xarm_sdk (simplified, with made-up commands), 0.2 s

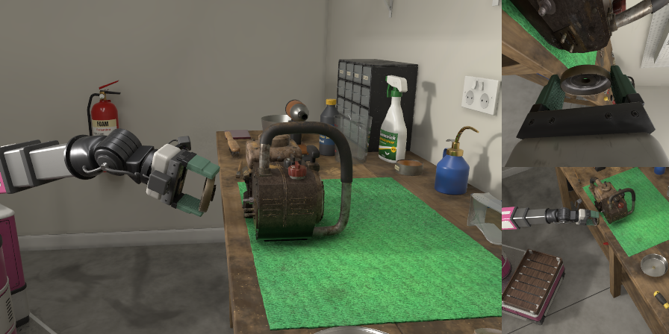R 779 184 116, 85 40 -34, 36 0 93, 75. Camera 1349 -370 387, -61 74 -28, 77 64 0
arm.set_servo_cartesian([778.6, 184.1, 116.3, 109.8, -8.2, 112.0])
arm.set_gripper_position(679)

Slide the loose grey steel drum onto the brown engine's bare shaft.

arm.set_servo_cartesian([760.4, 208.8, 115.6, 105.7, -16.4, 109.9])
arm.set_gripper_position(588)
